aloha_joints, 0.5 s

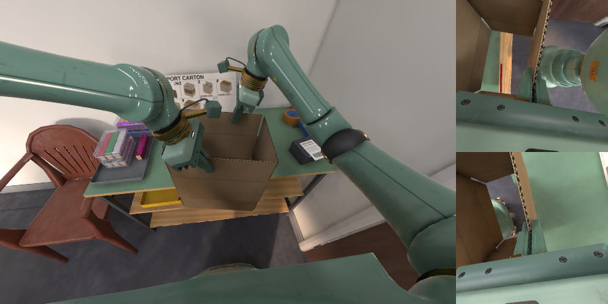R joints 68 16 -40 88 121 -141 27, 525 -79 320, 5 33 -94, 99 -16 0, 3. L joints 121 29 -112 122 127 -56 -2, 348 11 318, -6 -41 -91, -99 16 0, 3. Torso joints 378. Base. Head -7 50. Camera 129 -9 631, 64 -8 -77, -12 -99 0
[2.109, 0.505, -1.950, 2.129, 2.216, -0.970, -0.029, 0.03, 1.191, 0.285, -0.693, 1.533, 2.113, -2.454, 0.469, 0.03, 0.378, 0.000, 0.000, 0.000, -0.121, 0.872]

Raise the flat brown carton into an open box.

[2.105, 0.515, -1.947, 2.137, 2.209, -0.960, -0.033, 0.00, 1.181, 0.286, -0.682, 1.545, 2.103, -2.446, 0.465, 0.00, 0.378, 0.045, -0.006, 0.015, -0.118, 0.872]
